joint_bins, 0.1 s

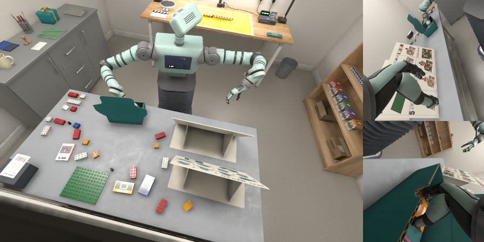R joints 15 69 -5 120 109 -68 -48, 453 -283 817, 41 0 -91, 3 100 1, 54, tips 13 3 104, 17 69 105, 4 70 105. L joints 16 95 17 111 144 -86 -17, 442 351 1008, 12 5 -99, -40 92 0, 60, tips 13 -3 105, 17 -76 105, 4 -76 105. Torso joints 164. Base. Camera 1132 -8 1741, -57 5 -82, -2 100 7

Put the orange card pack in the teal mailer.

128 128 128 128 128 128 128 165 128 125 128 128 130 128 128 130 128 128 128 128 128 128 128 128 189 128 128 128 128 128 128 128 128 128 128 128 128 128
